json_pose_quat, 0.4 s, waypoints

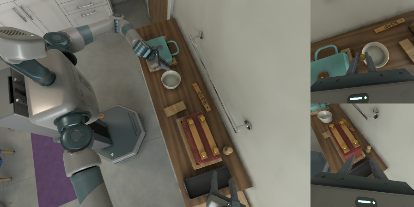R 560 -597 230, 46 45 -77, 71 -71 0, 60. L 598 94 108, 55 -16 -82, -27 -96 0, 25. Base. Camera 356 -437 1015, 7 34 -94, 93 -37 -6
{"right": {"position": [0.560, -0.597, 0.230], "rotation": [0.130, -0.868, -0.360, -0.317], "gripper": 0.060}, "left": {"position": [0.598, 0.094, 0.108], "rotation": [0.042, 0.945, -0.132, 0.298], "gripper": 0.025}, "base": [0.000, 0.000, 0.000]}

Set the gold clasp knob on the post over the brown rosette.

{"right": {"rotation": [0.130, -0.868, -0.360, -0.316]}, "left": {"position": [0.618, 0.231, 0.118], "rotation": [0.017, 0.952, -0.056, 0.300], "gripper": 0.015}}
